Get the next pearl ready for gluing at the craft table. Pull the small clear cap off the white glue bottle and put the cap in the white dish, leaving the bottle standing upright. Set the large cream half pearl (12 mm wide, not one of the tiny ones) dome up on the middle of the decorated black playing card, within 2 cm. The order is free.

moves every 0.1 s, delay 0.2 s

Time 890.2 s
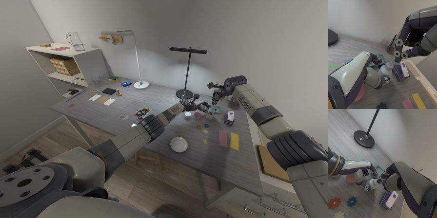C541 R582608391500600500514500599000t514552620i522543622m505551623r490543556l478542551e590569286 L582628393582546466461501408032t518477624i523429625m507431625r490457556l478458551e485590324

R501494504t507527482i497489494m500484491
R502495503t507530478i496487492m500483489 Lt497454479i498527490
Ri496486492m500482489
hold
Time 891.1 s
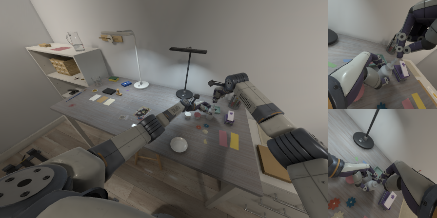C541 R583605392500600500514500599000t514552620i522543622m505551623r490543556l478542551e590567287 L582628393582546465461501408032t516478624i525430625m507430625r490457556l478458551e486590324

Rt505531476m497483490
Rt505530477i500486493m497484490
Rt503520485i503495499m496483489
Rt501500498i506518506m495483482r500500501
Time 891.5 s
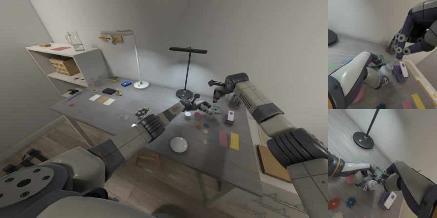C541 R584607393500600500513500599000t513551620i521543622m506552623r490543556l478542551e592569288 L584629394582546466462500408032t514477624i524430625m507430625r490457556l478458551e488591324

Rt497470505i503544506m494488471r500498503l500499501
Rt494445503i496556501m495495461r500498506l501499503
Rt494441503i493545497m495496459r500498508l501497506
Rt495445506m495496462l501498507
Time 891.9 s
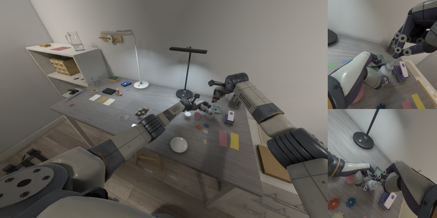C541 R584607393500600500513500599000t517550618i528559628m508552620r490542557l478541551e592569288 L584629394582546466462500408032t515477624i524430625m507430625r490457556l478458551e488591324

Rt502474497i498513496r500500504
Rt503489499m499501498
Rm499501499l500500501 Lt502454479i497526490m498523490
Rt501497500m499501499
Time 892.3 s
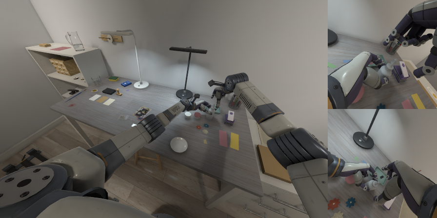C541 R584607393500600500513500599066t512494622i522601626m503549580r490540565l479539558e592569288 L584629394582546466462500408032t515477624i524430625m507430625r490457556l478458551e488591324

Rt501500501i499504499m499502501
Rm499500499
Rm499502501
Ri498501500m499501501
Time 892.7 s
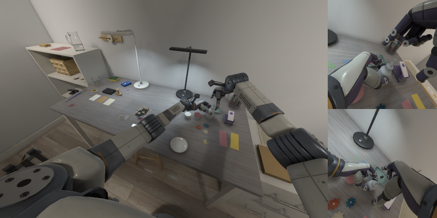C541 R584607393500600500513500599074t515487622i524602625m502549579r490540566l479539559e592569288 L584629394582546466462500408032t515477624i524430625m505430625r490457556l478458551e488591324

Rm499500500
Rm498500500
Rm498502501
Ri499500500m498502501
Rm498501501
hold
Rm498502502
Rm498501500
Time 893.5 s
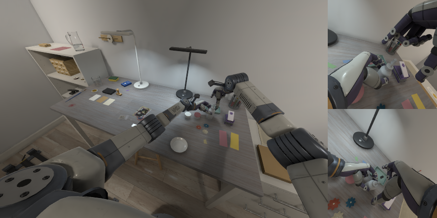C541 R584607393500600500513500599075t515488623i524607624m502549578r490540566l479539559e592569288 L584629394582546466462501408032t515477624i524430625m505430625r490457556l478458551e488591324

Rm498501501
Rm498502501
Rm498501500
Rm498501501
Rm498502501
Rm498501501
hold
Rm498502502
Rm498501500
Rm498501501
Rm498502501
Rm498501501
hold
Rm498502501
Rm498501500
Rm498501501
Rm498501502
Rm498501501
hold
Rm498502501
Rm498501500
hold
Rm498502501
Rm498501501
Rt500504501i497497501m499500500
Rt500518502i497488503
Lt503454479
R501501501t500514500i498490502
Rt500511500i498490502
R501501502t500513500i499491502
Rt500516500
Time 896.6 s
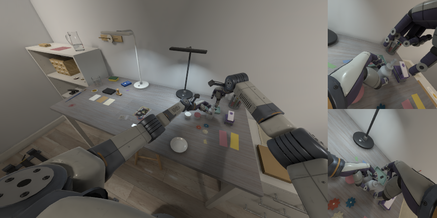C541 R584607393500600500513500599052t515505625i523597627m502548577r490540566l479539559e592569288 L584629394582546466462501408032t515477624i524430625m505430625r490457556l478458551e488591324

R500502501t500513500i499495501
R501503501t500509500
Rt500508500
R501503501t500499499i498503499m499501501
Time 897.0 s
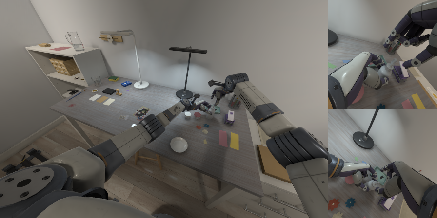C541 R584608393500600500513500599034t515521625i524593628m502547576r490540566l479539559e592569288 L584629394582546466462501408032t515477624i524430625m505430625r490457556l478458551e488591324

R501504501t500498500i498507499
R501504501t500502500i498496501
R501504501t500501500i499492501
R500505501t500502500i499491502
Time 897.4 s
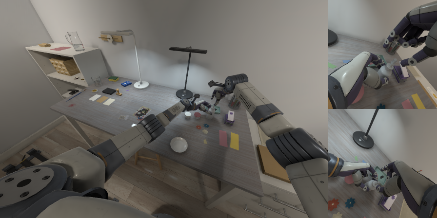C541 R585609394500600500513500599032t515525624i523596627m502547577r490540566l479539559e592569288 L584629394582546466462501408032t515477624i524430625m505430625r490457556l478458551e488591324

R500505501t500502500i499495501
R500505501t500501500i498497500
R501506501t500501500i498498500
R500506500t500502500i498498500
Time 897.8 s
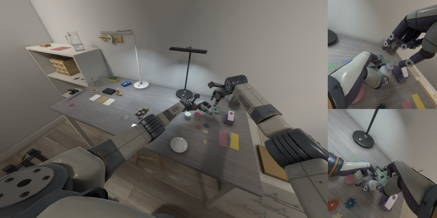C541 R585610394500600500513500599028t515527624i524594628m501547576r490540566l479539559e591570288 L584629394582546466462501408032t515477624i524430625m505430625r490457556l478458551e488591324

R500506500
R500506501
R501506501m498501500
R500505501t500504499i499507499
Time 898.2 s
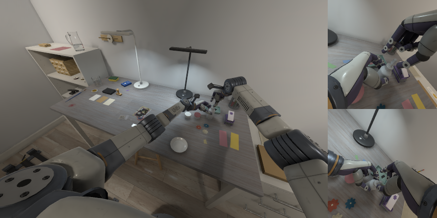C541 R585612394500600500513500599024t515529624i524588629m502547577r490540566l479539559e591571288 L584629394582546466462501408032t515477624i524430625m505430625r490457556l478458551e488591324

R501505500t500499500i499514497
R500505500t499500500i499503499m498500500
R501505501t500499501
R500504501i499493500
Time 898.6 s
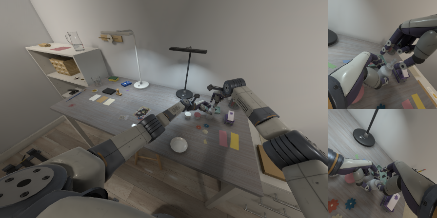C541 R585614394500600500513500599024t515531624i524593628m502547576r490540566l479539559e591572288 L584629394582546466462501408032t515477624i524430625m505430625r490457556l478458551e488591324

R500504501i499495500
R500504500i499496500
R501503500i499495500
hold
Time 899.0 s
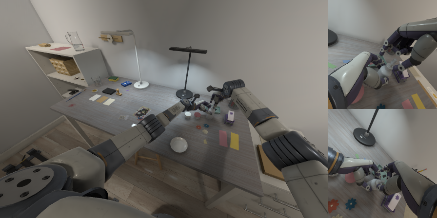C541 R585616394500600500513500599023t515530625i524590627m502547576r490540566l479539559e590573288 L584629394582546466462501408032t515477624i524430625m505430625r490457556l478458551e488591324

R501501501t500502499i499503500
R500501501t500504499i499503500m499501500
Ri499503500
Rt500502500i499503500
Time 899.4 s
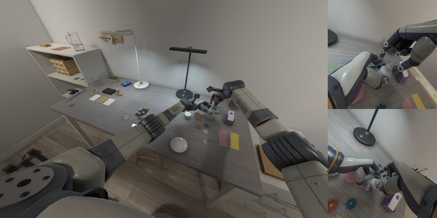C541 R585616394500600500513500599022t515530625i523587627m501547576r490540566l479539559e591573288 L584629394582546466462501408032t515477624i524430625m505430625r490457556l478458551e488591324

hold
Rt500501500
Rt500502500i499501500
Ri499505499
Ri499505499
Rt500499500i499502500
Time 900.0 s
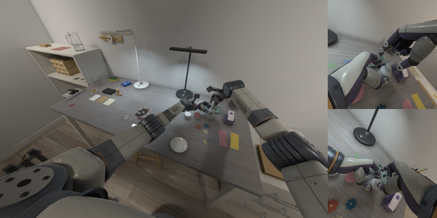C541 R585616394500600500513500599022t515534624i523595627m502547576r490540566l479539559e590573288 L584629394582546466462501408032t515477624i524430625m505430625r490457556l478458551e488591324

Rt500505498i499494502r500500499l500501499
Rt501512496i500485503m499502498r500500497l501501498
Rt501517493i500478503l501500497
Rr500500497l501500497 Lt504454479i496527489
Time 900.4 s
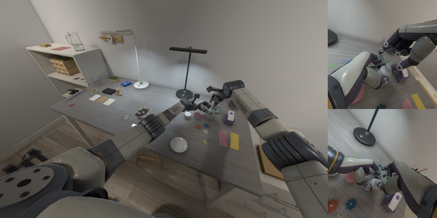C541 R585616394500600500513500599022t515535624i523597627m501547576r490541565l479539559e590573288 L584629394582546466462501408032t515477624i524430625m505430625r490457556l478458551e488591324

Rm499503499r500500497
Rt501510496i500495500m499503499l500500498
Rm499503499r500500497l500500498
Rm498503499l500501498
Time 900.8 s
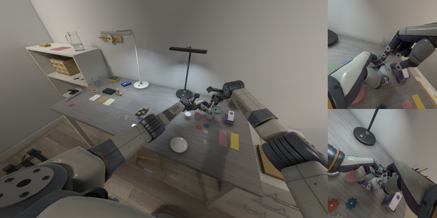C541 R585617393500600500513500599006t516543621i523578629m502549573r490541561l479539555e591573287 L584629395582546466462501408032t516477624i521429625m505430625r490457556l478458551e488591324

Rm498503499r500501497l500501498 Lt502455479
Rm498502499r500501497l500501498
Rt500508497l500501498
Rm497501500r500501498
Rl500501499
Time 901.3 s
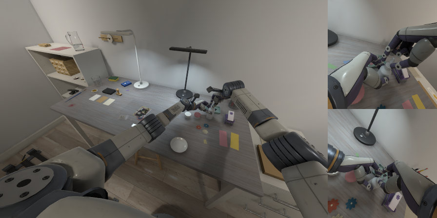C541 R585617393500600500513500599006t517543621i524577629m502552571r490541558l479540552e591573288 L584629395582546467462501408032t516477624i521429625m505430625r490457556l478458551e488591324

Rr500501499 Lt501455480
hold
hold
Rm497501500r499501500
hold
Lt500456480
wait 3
Rm497500500
hold
Lt499456480m501524490
hold
hold
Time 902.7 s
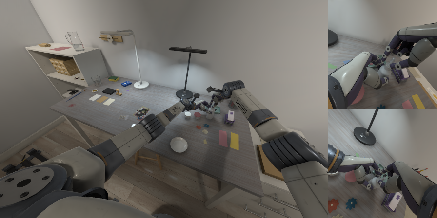C541 R585617393500600500513500599005t517543621i524576629m502551569r489543556l478542551e591573288 L584629395582546467462501407032t516477624i521429625m505430625r490457556l478458551e488591324

hold
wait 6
Lt498456480i499528490
hold
Rm497500500
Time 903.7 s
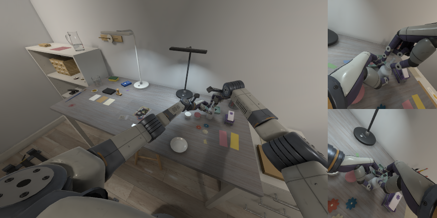C541 R585617393500600500513500599005t517543621i524576629m502551569r489543556l478542551e591573288 L584629395582546466462500407032t516477624i522429625m507430625r490457556l478458551e488591324

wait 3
Rm497500500
Ri500500499
hold
Rm497500500
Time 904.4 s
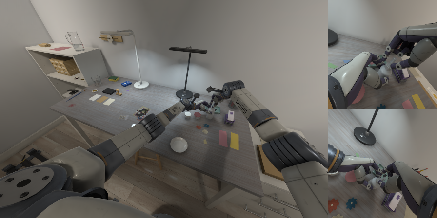C541 R585617393500600500513500599005t517543621i524576629m501550569r489543556l478542551e591573288 L584629395582546466462500407032t516477624i524429625m507430626r490457556l478458551e488591324

Rt500510496i500500499
Ri500499500m498500500
Rt501511496i500498500
Rm498500500
Rt500511496
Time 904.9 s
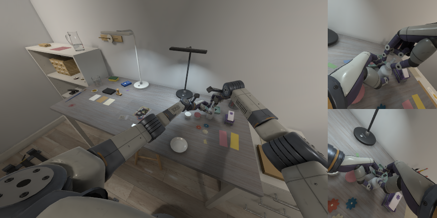C541 R585617393500600500513500599005t517543621i525575628m501549568r489543556l478542551e591573288 L584629395582546466462500407032t516477624i524429625m507430626r490457556l478458551e488591324

Ri499499500m499500500
hold
Rt501524494i500483494
Ri500483494
Ri499487495
R501501501i497497499m500500499 Lt497458481m498526488
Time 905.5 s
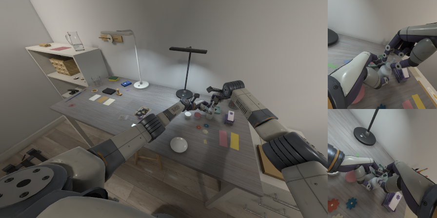C541 R585617393500600500513500599000t517545622i524571627m501549568r489543556l478542551e591573288 L584629395582546466462500407032t516476624i524429625m507429626r490457556l478458551e488591324

Rt501519492m501500499
Ri496498499m502499499
Rm503499499
Ri497497498m502499499
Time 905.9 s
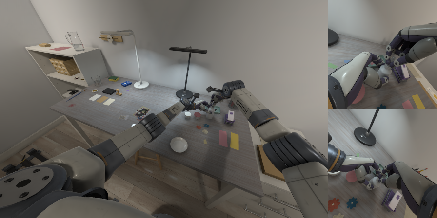C541 R584616393499600500513500599000t516550624i523562624m501549567r489543556l478542551e591574287 L584629395582546466462500407032t516475624i523427626m507428626r490457556l478458551e488590324

Rt502513494i499498499m501499500l500500501
R503501503t500492501i499506501m500498503r501498504l500500503
R503501504t500468502i499517503m501497506r501496505l501498506
Rt499462500i498521502m501498505r500498505l501498507
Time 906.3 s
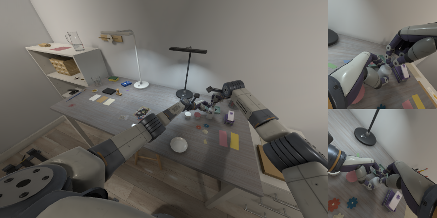C541 R584616393499600500513500599000t515550624i520562623m504548566r489543556l478542551e591574287 L584629395582546466462500407032t516475624i523427626m507428626r490457556l478458551e488590324

R501501502t499466497i497516500m501499504
Rt500483498i497507499m501498503r500500502l501499503 Lt501456480i497525490
Rt500495499r500500502l500500501
Ri498501500m501499501r500500502l500500501
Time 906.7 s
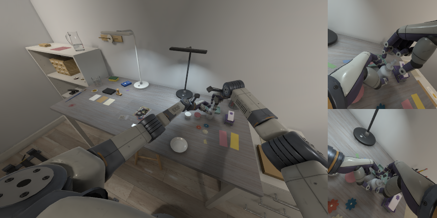C541 R585616394500600500513500599035t515514625i518582626m505545572r490540562l478540558e590573288 L584629394582546466462500408032t513477624i524430625m508430625r490457556l478458551e488591324

Rr500500502l500500501
Ri499500500r500500502
R501501501r500500502 Lt502455480
hold
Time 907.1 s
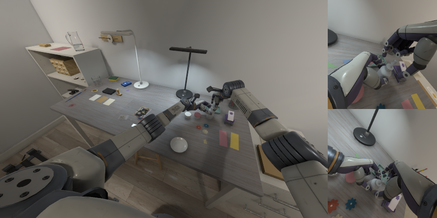C541 R585616394500600500513500599040t515509624i515585625m506544574r490540564l478539559e590573288 L584629394582546466462500408032t513477624i524431625m508430625r490457556l478458551e488591324

R501498502
R500493501
R500487501 Lt503455480
R501483501
R501482501
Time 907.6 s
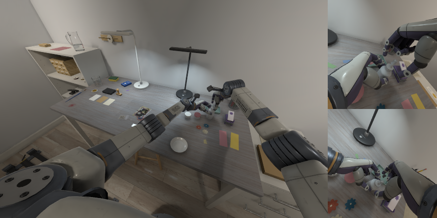C541 R585615394500600500513500599040t515509624i515584625m506544574r490540566l479539560e590572288 L584629394582546466461500408032t513478624i524431625m508430625r490457556l478458551e488591324

R501485501
R501491500
Lt504454480
hold
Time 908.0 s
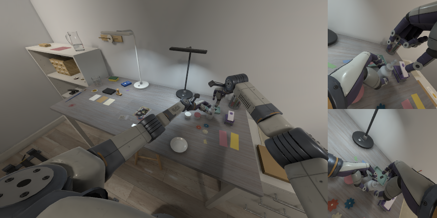C541 R585608394500600500513500599040t515509624i515584625m506544574r490540566l479539560e591569288 L584629394582546466461500408032t513478624i524431625m508430625r490457556l478458551e488591324

hold
R500501501
Rt500506500i500494500
R500501501t500513500i500487500 Lt505454480
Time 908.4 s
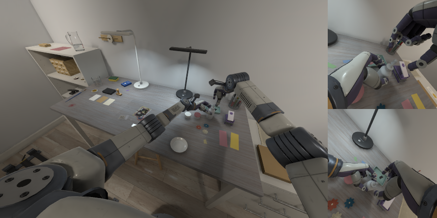C541 R585607394500600500513500599040t515509624i515584625m506544574r490540566l479539560e591569288 L584629394582546466461500408032t514478624i524431625m508430625r490457556l478458551e488591324

R500502501i500487500
Rt500510500i500488500
R500503500t500508500i500490500
R499503500t500508500i500496500
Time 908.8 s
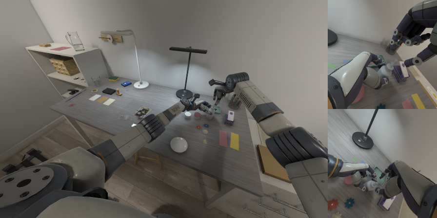C541 R585607394500600500513500599023t515520624i515572625m506544574r490540566l479539560e591569288 L584629394582546466461500408032t514478624i524431625m508430625r490457556l478458551e488591324

R500504500t500501500
R500504500t500503499i500494498m500500499r500500499l500500499
R500504500t500503500i500498500m500500501r500501500l501500500
R500505501t501505499i501495499m500500499r500500499l500500499
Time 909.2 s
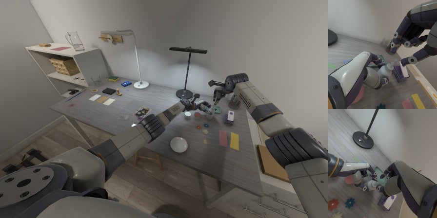C541 R585608394500600500513500599013t515526624i515566625m506544574r490540566l479539560e591569288 L584629394582546466462501408032t514478624i524431625m508430625r490457556l478458551e488591324

R500506501t501512497i502490497m500500497r500500497l500500497
R500507501t500500501i500501501m499500500r500500501l500499500 Lt506454480
R500507500t500502500i500499500m500500501r500500501l501500500
R500508500t499494502i498507502r500500502l500500502
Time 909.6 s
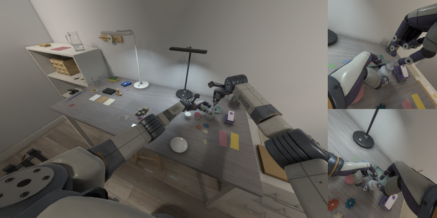C541 R585610394500600500513500599001t516535622i517557623m506544572r490540564l478539558e591570288 L584629394582546466462501408032t514478624i524430625m508430625r490457556l478458551e488591324

R501509500t499497501i499503501
R501510501
R500509501
R500508501
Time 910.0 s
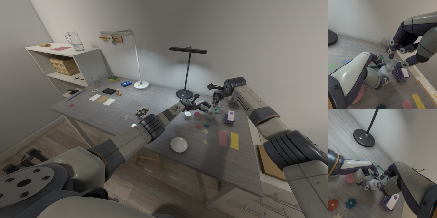C541 R585613393500600500513500599008t515530624i515563625m506544574r490540566l478539560e591572288 L584630394582546466462501408032t515478624i524430625m508430625r490457556l478458551e488591324

R500506500
R500504500
R501503500
hold
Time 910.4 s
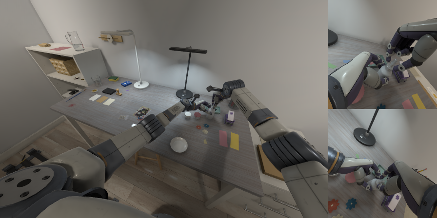C541 R584616393500600500513500599009t515529625i515564626m506544574r490540566l478539560e591573288 L584630394582546466462501408032t515478624i524430625m508430625r490457556l478458551e488591324

hold
Rt500506500i500494500
hold
Rt500506500i501494500
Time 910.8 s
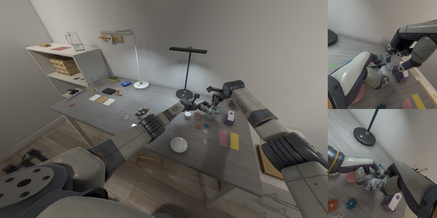C541 R585616393500600500513500599009t515530625i515564626m506544574r490540566l478539560e591574287 L584630394582546466462501408032t515478624i524430625m508430625r490457556l478458551e488591324

Rt500506500i501493500
Rt500501500i501494500
Rt501504498i501495498
Rt501511496i502490495m500500498r500500498l501500498
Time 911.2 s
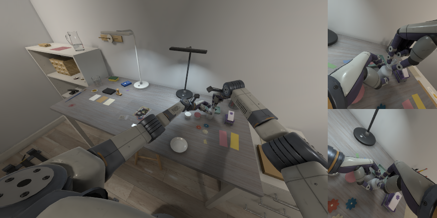C541 R585616393500600500513500599000t515535625i516557627m506544574r490540566l478539560e591574287 L584630394582546466462501408032t515478624i524430625m508430625r490457556l478458551e488591324

Rt502518494i503485493m500500497r500500497
Rt502520493i503482492m500500497l501501497
Rm500500497r500500497
Rm500500497r500500497l501500498
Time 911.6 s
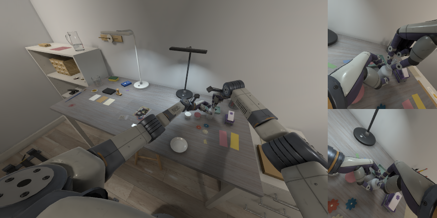C541 R585616393500600500513500599000t516537624i517555625m506544572r490540564l479539558e591574287 L584630394582546466462501408032t516478624i524430625m508431625r490457556l478458551e488591324

Rm500500497l500500498
Rm500500497r500500497l500500498
hold
Rm500500497r500501497l500501498
hold
R500499500
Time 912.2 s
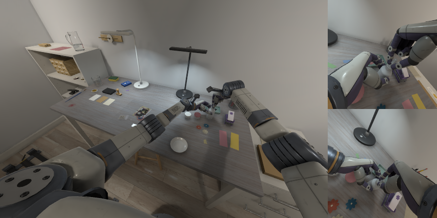C541 R585617393499600500513500599000t515537624i517554625m506544566r490540559l479540554e591574287 L584630394582546466462501408032t516478624i524430625m508431625r490457556l478458551e488591324

Rm500501498r500501498l500501498
Lt505453479i497524491m497524489
hold
Rm500500499r499501499
Lm500521491
R500498500 L499504499
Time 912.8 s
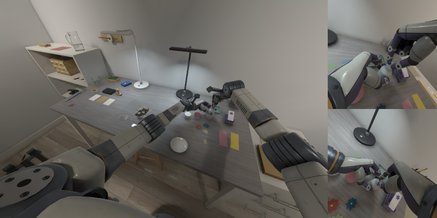C541 R585617393500600500513500599000t515537624i517555625m507545564r490542556l478542551e591574287 L584630394582546466462501408032t516478624i525431625m504431625r490457556l478458551e488591324

Rt502516494i503485494r500501500 L499506499
R500497500t502514495i502487495 L499508499
Rt502515494i502485494 L499510499
R500496501t502517494i501483493 L499511499t502453478m502520492
